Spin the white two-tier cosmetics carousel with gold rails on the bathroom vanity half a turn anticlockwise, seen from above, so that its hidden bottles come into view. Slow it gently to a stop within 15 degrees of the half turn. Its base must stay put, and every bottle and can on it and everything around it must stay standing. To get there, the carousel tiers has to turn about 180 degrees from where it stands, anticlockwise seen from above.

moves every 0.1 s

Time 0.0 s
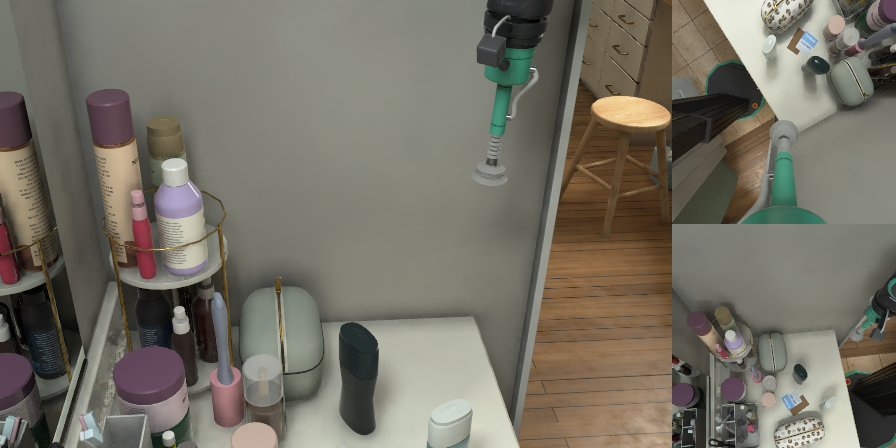C532 R548619467496600497408497538040e605511426

R500500499
R497501499
R492502498501500501500
R482504497502501503500
R471507496503501505500
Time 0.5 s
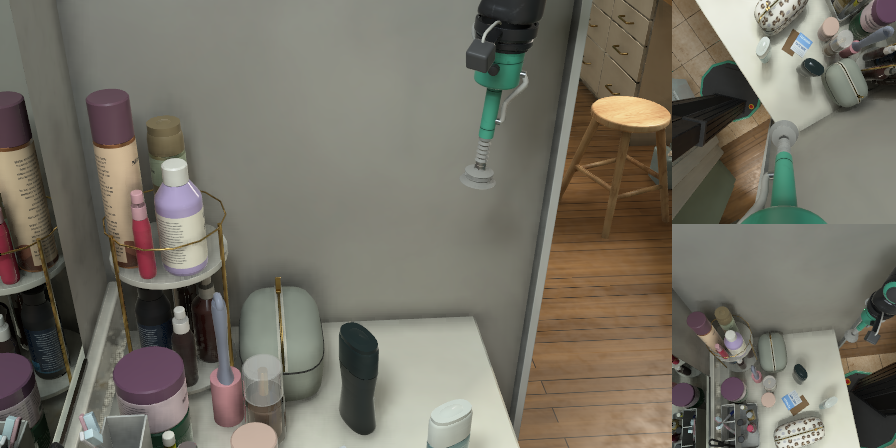C532 R543620467493600499408494539040e603511426

R461511494503501506500
R454514492504501507500
R450515490504502509500
R449514489505502509500
R450514490505502509500
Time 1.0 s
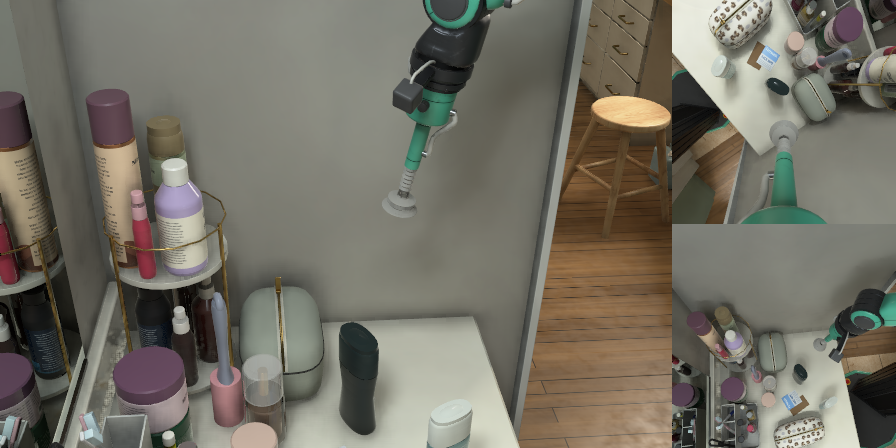C532 R517628462480598507411479540040e592516427

R450514490504501509500
R450515491504501510500
R450514492505502510500
R450514494505502509500
R450513496505501509500
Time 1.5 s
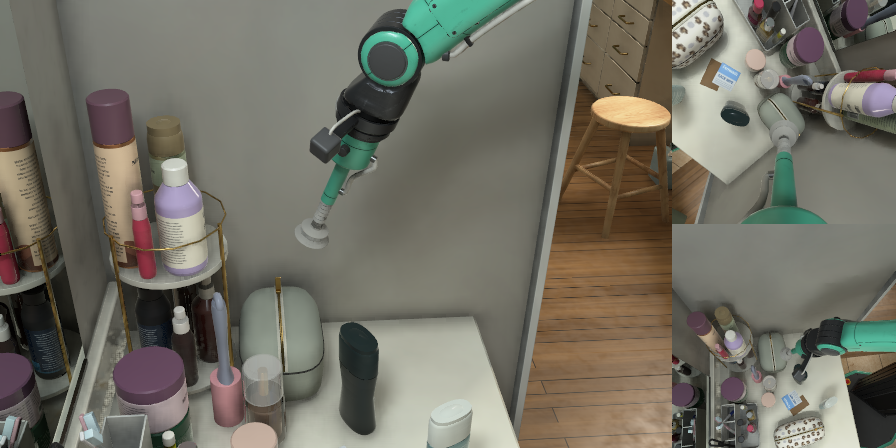C532 R490636459466593516416463540040e577526426

R451512499504501509500
R453510502504501509500
R460509503504501507500
R469507504503501506500
R478504504502501505500
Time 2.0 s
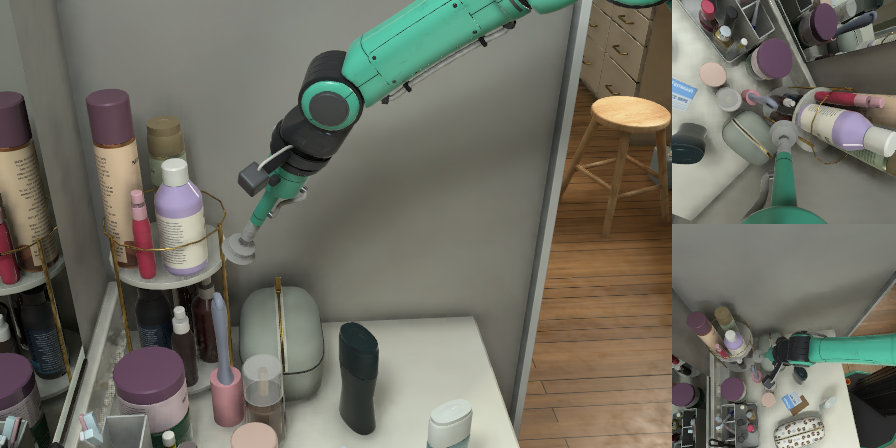C532 R469642460456587522422451539040e565539426

R486501503
R493500501501500502500
hold
R501499500
hold
hold
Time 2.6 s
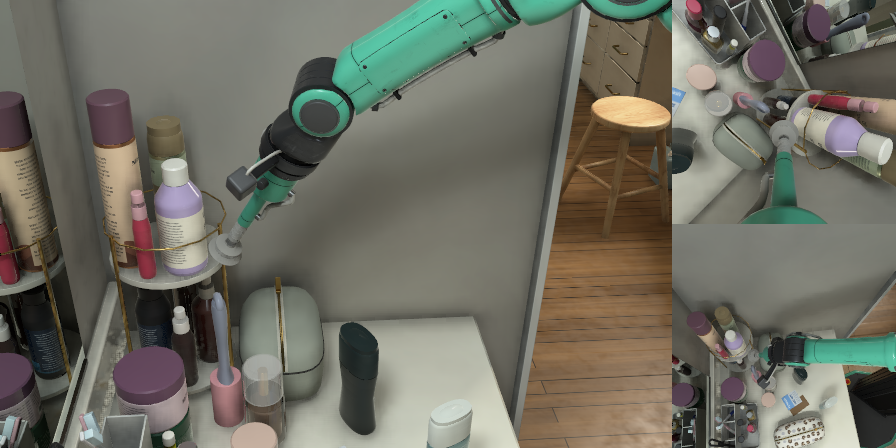C532 R466642461454586523423449539040e563542426

hold
hold
R502498499
hold
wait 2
R498505502
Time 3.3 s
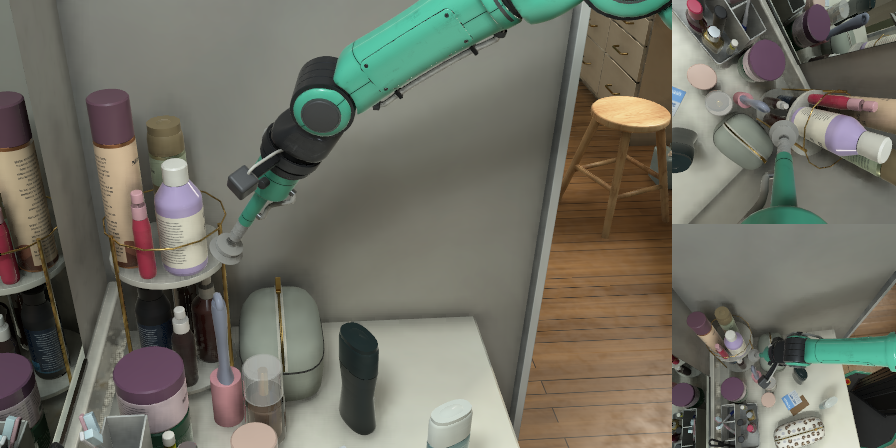C532 R466642461454586523423449539040e563542426

R495510504
R494514507500499500500
R493513509500498500500
R496509510500498501500
R499504510501498501500
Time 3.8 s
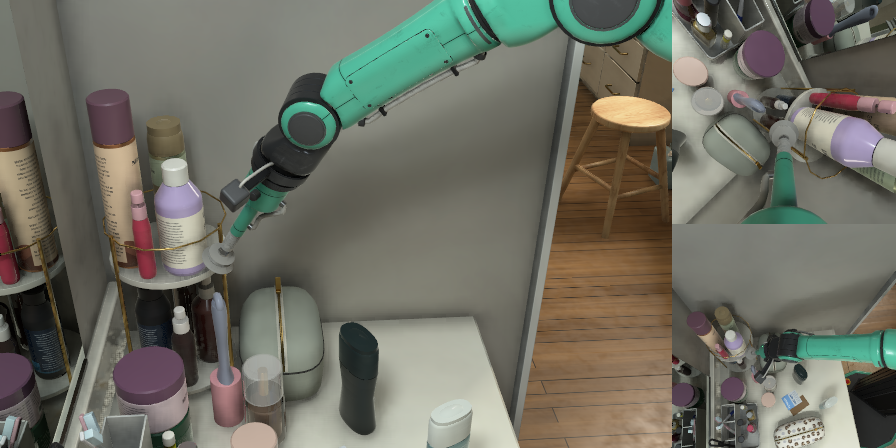C532 R463648465454586522423449537040e560549429

R503501509501498500500
R506500508500497500500
R507499510500496501500
R508499513500496500500
R508499517500495500500
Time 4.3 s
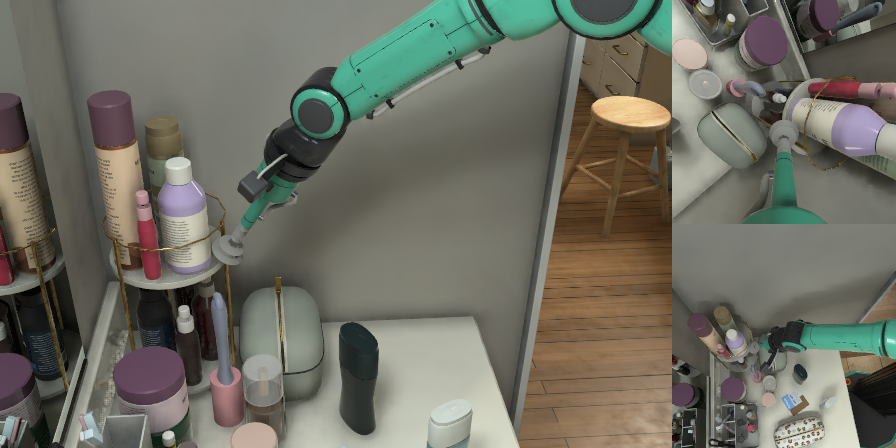C532 R465649471453586519420449532040e561548433

R507499521500493500500
R506499523500493500500
R504498524500494501500
R501499523501499501500
R498499522501506502500
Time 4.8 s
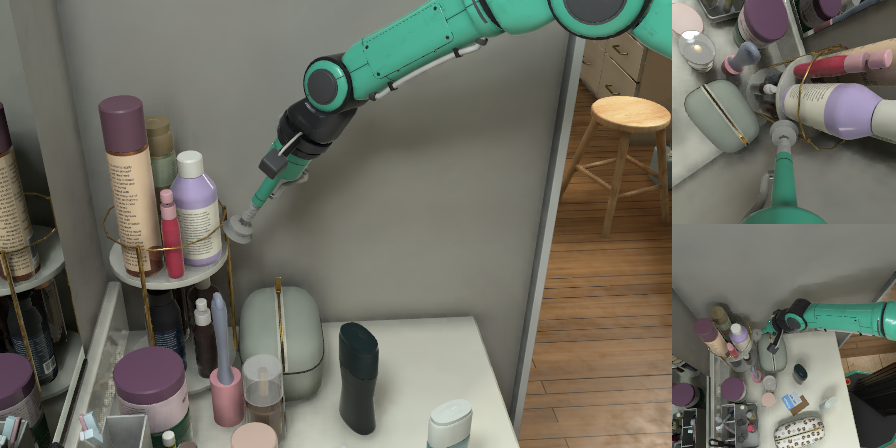C532 R467649484450585516419448526040e563551440

R496499518501511503500
R496500514501513503500
R496499510502511503500
R498499507502508502500
R501498502501503501500
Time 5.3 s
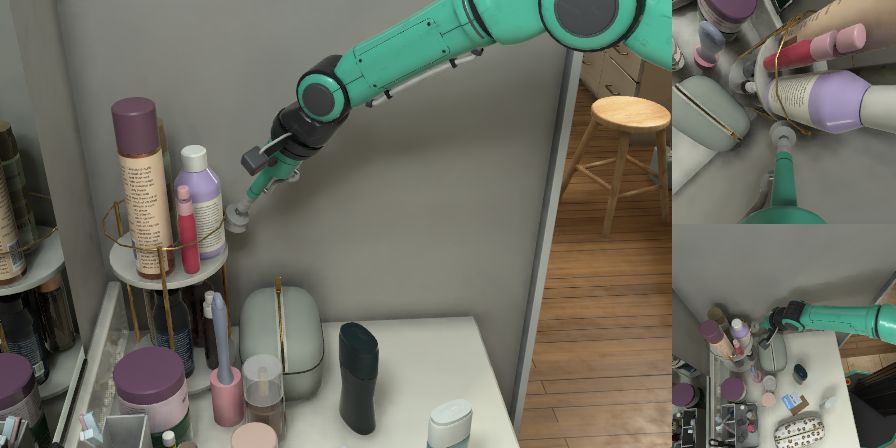C532 R465649490451583527427444539040e562554441

R506499498500498500500
R512498495499492498500
R517497490499489497500
R520490481499488497500
R520483470499489497500
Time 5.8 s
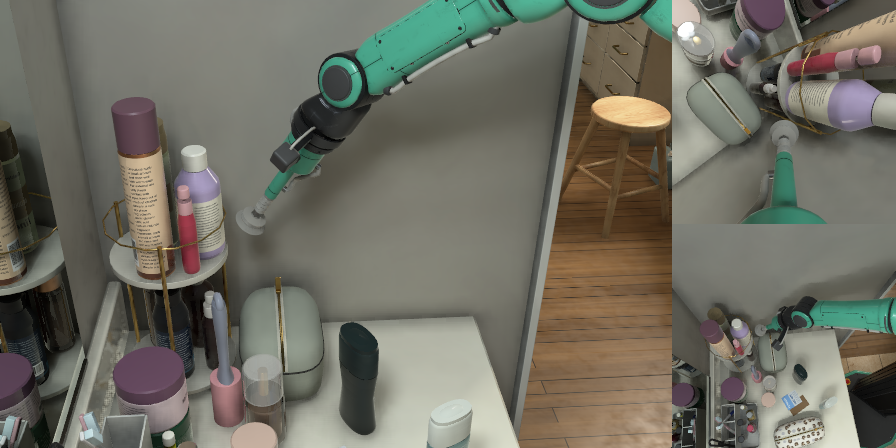C532 R472646485450585518420447527040e566547441

R510484459499497498500
R499492450499506499500
R486497448499510499500
R477499452499512499500
R469500458500513500500
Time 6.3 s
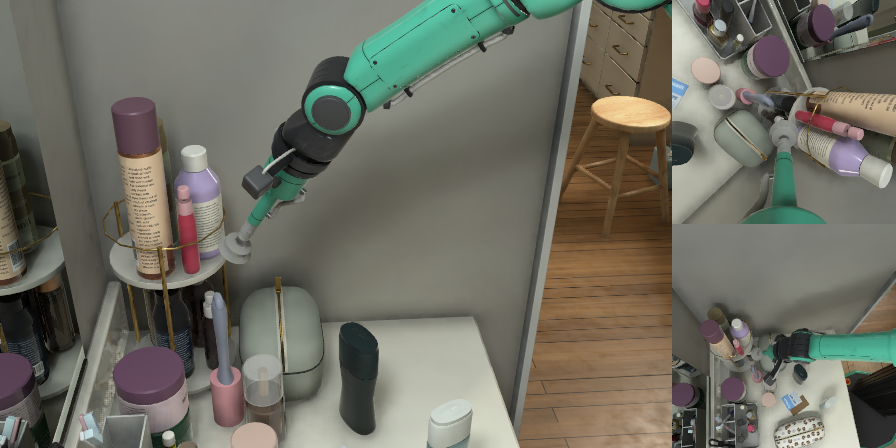C532 R467643460454586523423449538040e565541427

R462499463500513501500
R456498471502508504500
R453499480504501508500
R456499491506497511500
R461499499507497513500
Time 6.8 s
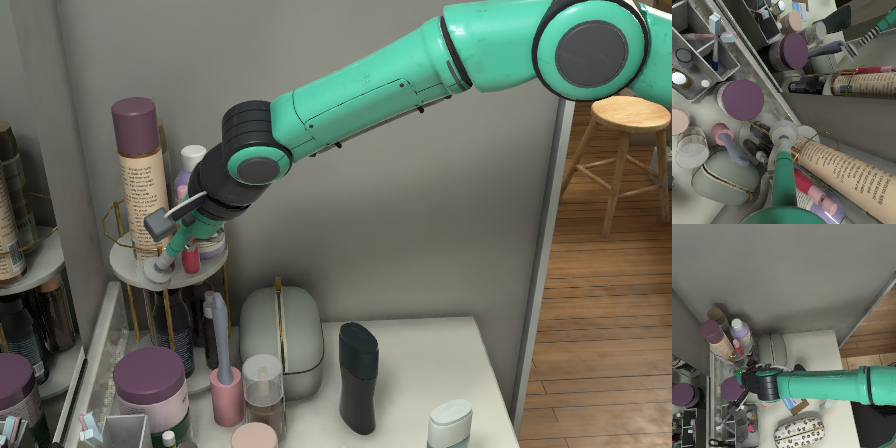C532 R443643449447578532432438539040e554557418

R470498504507498513500
R479498504506499511500
R487498503504500508500
R493499502502500506500
hold
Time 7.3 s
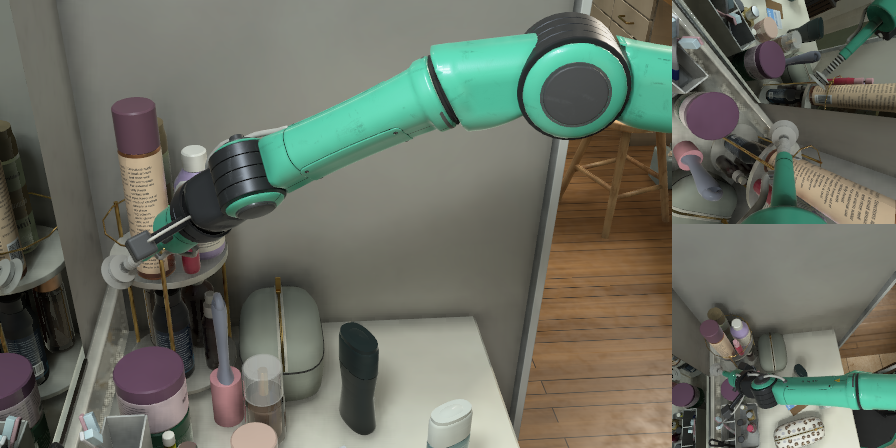C532 R434643451436567537442426533040e551565417

R500498501
hold
hold
R503505503500499500500
R505510507500499499500
R507512510499499498500
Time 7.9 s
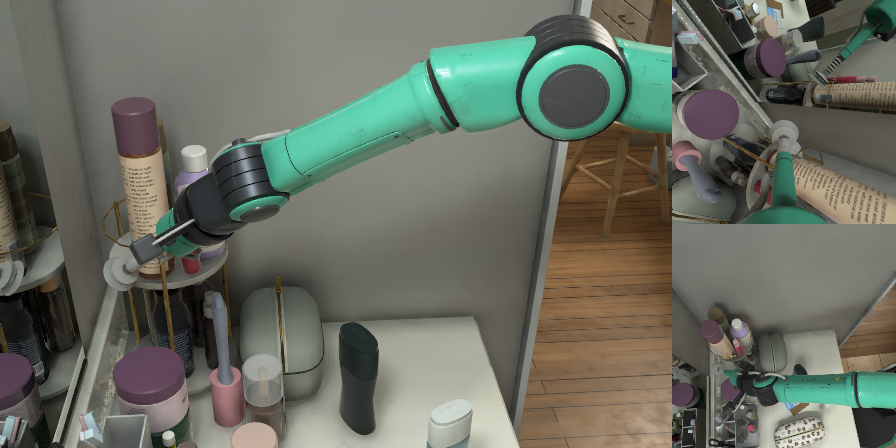C532 R435645452436567536441426533040e551566418

R508509510499498498500
R510507508498498497500
R511503505498499496500
R511500501498500495500
R512499499497501494500
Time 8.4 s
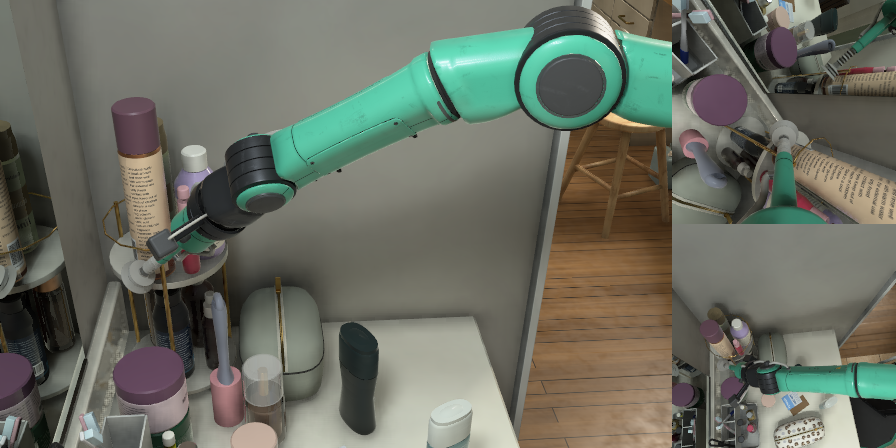C532 R439649456439572532436431534040e552565421

R514499499496502494500
R517499500496503493500
R522499501495504491500
R525499503495504491500
R527499506496503493500
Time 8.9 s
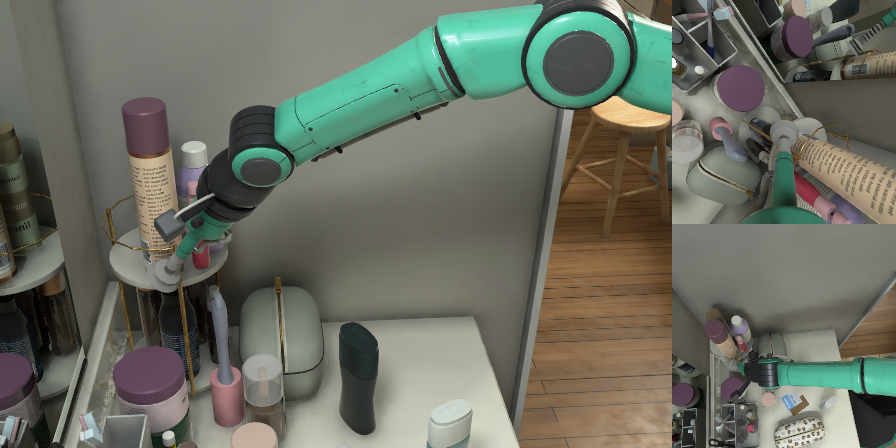C532 R448648456451582529430443543040e553560422

R527499509497500495500
R525499513498496497500
R524499516499493498500
R521499519500492499500
R519499520500492499500
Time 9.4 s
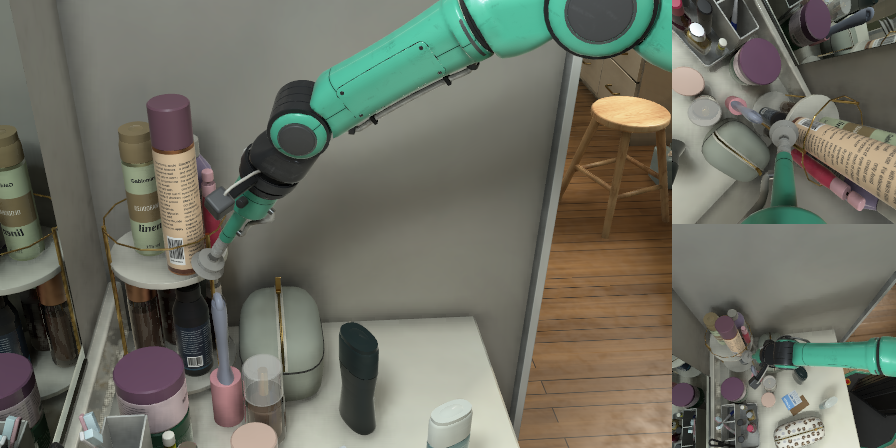C532 R461648463454586523424448539040e559550428

R516499522500492500500
R513499523500492500500
R510499525500492500500
R508499525500492500500
R505499526501494500500
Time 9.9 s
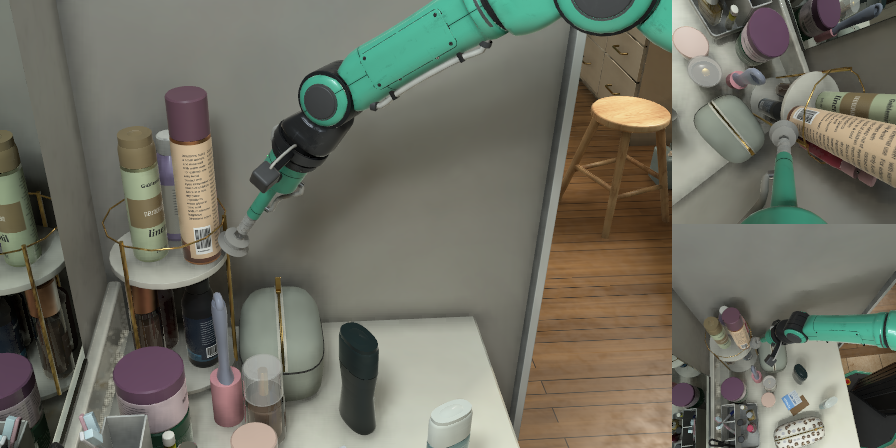C532 R467648476451586516419448528040e563549437

R501499525
R498499523501505502500
R496499521501512503500
R495499518501515503500
R494499514502515504500
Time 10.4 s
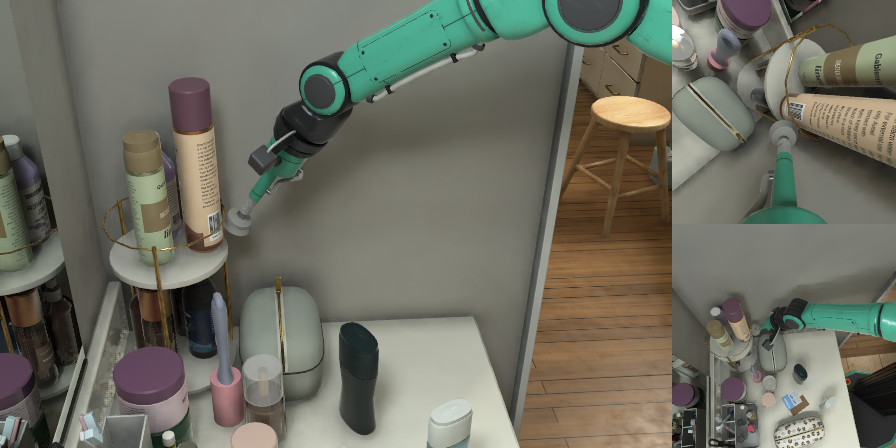C532 R466648488451584523424446536040e562554441

R495499511503512504500
R496499508503508504500
R498499505502505503500
R499500503501503502500
hold
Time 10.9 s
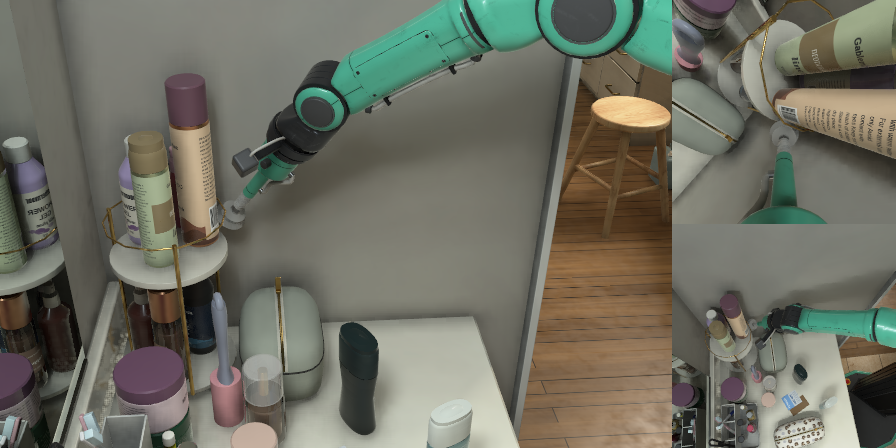C532 R463648493450580533433440544040e561556440

hold
hold
R505499498
R512498496500499500500
R521496493500498499500
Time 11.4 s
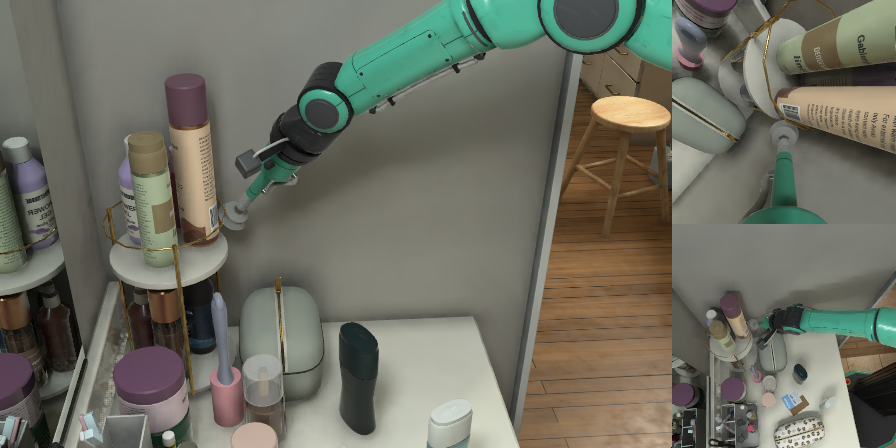C532 R465648492450580533433440544040e562553439

R530493490499495497500
R536488485498492496500
R538484481497490495500
R536481479497490494500
R531478481497491495500
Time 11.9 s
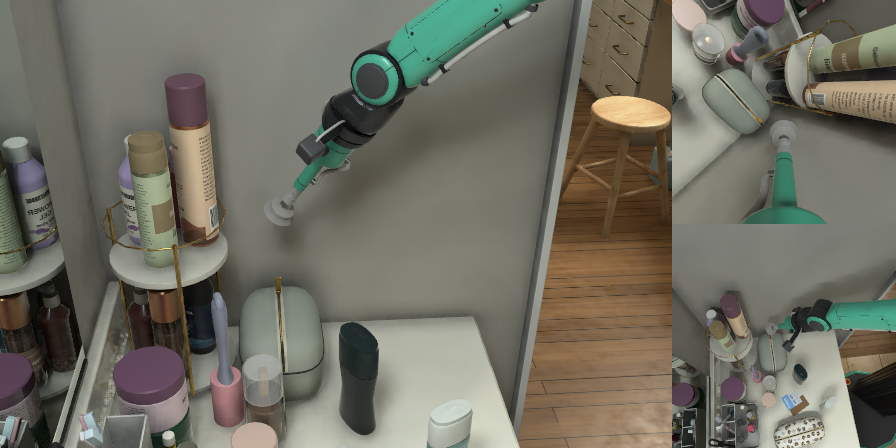C532 R483642484451584523424446535040e572536438

R525479483498494496500
R519482487499497497500
R513487491499498498500
R507491495
R503496497
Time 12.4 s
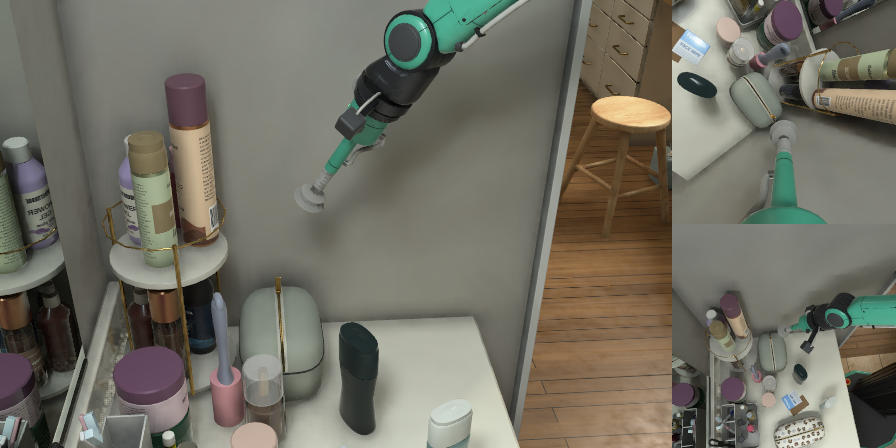C532 R492634479453586518419450531040e580527434

hold
hold
hold
hold
hold
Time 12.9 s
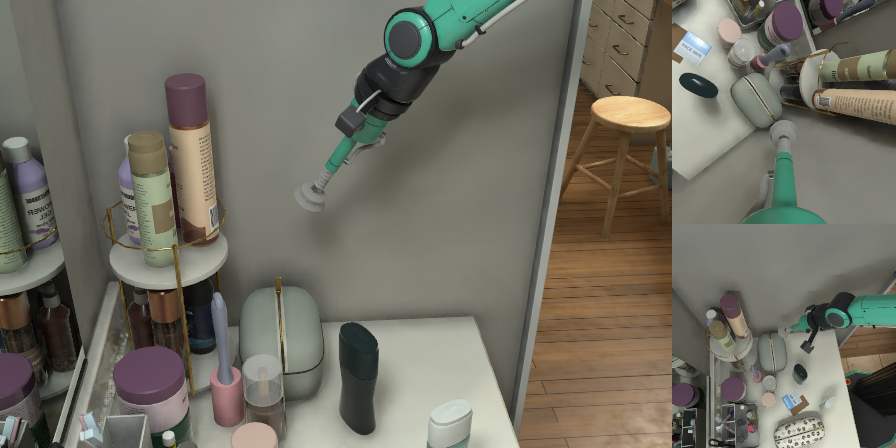C532 R492633478454587518419450531040e580527434

hold
hold
hold
hold
hold
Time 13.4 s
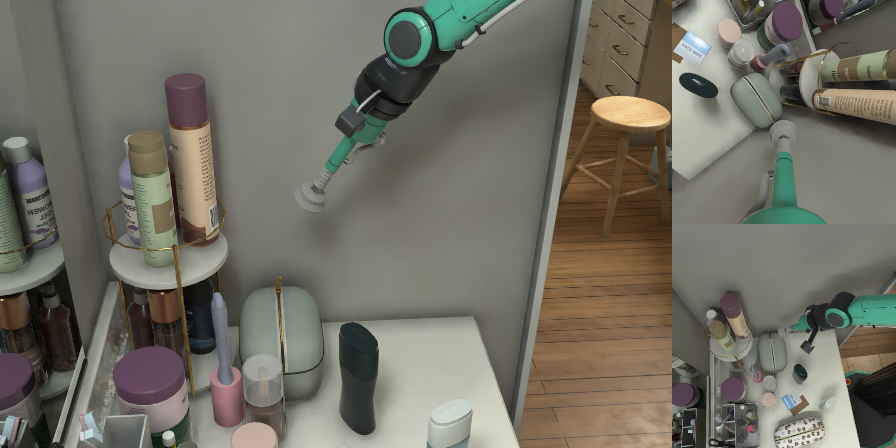C532 R492633478454587518419450531040e580527434

done
